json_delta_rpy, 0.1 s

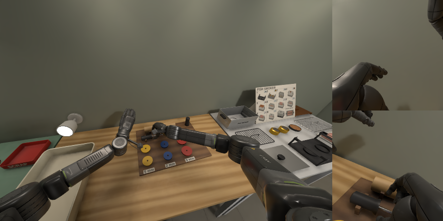R 604 -75 64, 23 41 -88, 97 1 26, 31, tips 15 15 124, 15 78 125, 6 44 74, -10 40 66, -21 39 59. L 667 66 170, 87 14 -47, -46 53 -71, 96, tips 15 12 123, 21 -106 124, 4 -106 125, -13 -107 122, -28 -104 102. Base. Head -15 36. Camera 80 -23 647, 78 -21 -59, -26 -97 0

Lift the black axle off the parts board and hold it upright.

{"right": {"position": {"x": 0.8, "y": 2.8, "z": -6.0}}}
